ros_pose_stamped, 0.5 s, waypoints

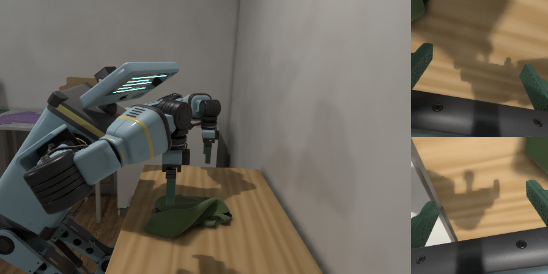R 393 -357 1010, 0 0 -100, 0 100 0, 110. L 528 127 946, 0 0 -100, 0 100 0, 110. Base. Camera 408 -1129 1370, 8 96 -26, 100 -7 6
right_pose: {position: {x: 0.3926, y: -0.3570, z: 1.0098}, orientation: {x: 0.000, y: 1.000, z: 0.000, w: 0.000}}
right_gripper: {position: 0.1100}
left_pose: {position: {x: 0.5281, y: 0.1273, z: 0.9464}, orientation: {x: 0.000, y: -1.000, z: 0.000, w: 0.000}}
left_gripper: {position: 0.1100}
base: {forward: 0.0000, left: 0.0000, turn_left: 0.000}

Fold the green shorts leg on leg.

left_pose: {position: {x: 0.5429, y: 0.0693, z: 0.9353}, orientation: {x: -0.155, y: -0.988, z: 0.000, w: 0.001}}
left_gripper: {position: 0.0910}
